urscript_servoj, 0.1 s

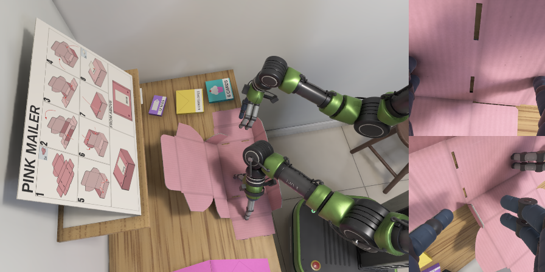R joints 17 9 100 -1 -88 -105, 568 -286 938, 29 55 -79, -16 84 52, 54, tips 0 -36 146, 12 35 147, -12 34 147. L joints -37 28 56 -33 -108 -38, 551 -30 837, 22 4 -98, -25 97 -2, 126, tips 0 75 145, 12 -75 146, -12 -74 147. Torso joints 699. Base. Camera 603 267 1966, 9 -42 -90, -99 -10 -5
servoj([0.2978, 0.1508, 1.7512, -0.0196, -1.5438, -1.8277]) # right
rq_move(146) # right
set_thumb([0.000, -0.036, 0.146]) # right
set_index([0.012, 0.035, 0.147]) # right
set_middle([-0.012, 0.034, 0.147]) # right
servoj([-0.6380, 0.4941, 0.9770, -0.5826, -1.8790, -0.6603]) # left
rq_move(0) # left
set_thumb([0.000, 0.075, 0.145]) # left
set_index([0.012, -0.075, 0.146]) # left
set_middle([-0.012, -0.074, 0.147]) # left
set_torso([0.699])
set_base([0.000, 0.000, 0.0000])

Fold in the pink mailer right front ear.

servoj([0.3412, 0.0959, 1.7979, -0.0254, -1.5924, -1.6552]) # right
servoj([-0.6358, 0.4940, 0.9534, -0.5784, -1.8553, -0.6461]) # left
rq_move(16) # left
set_thumb([0.000, 0.071, 0.147]) # left
set_index([0.012, -0.066, 0.149]) # left
set_base([0.000, 0.000, 0.0001])
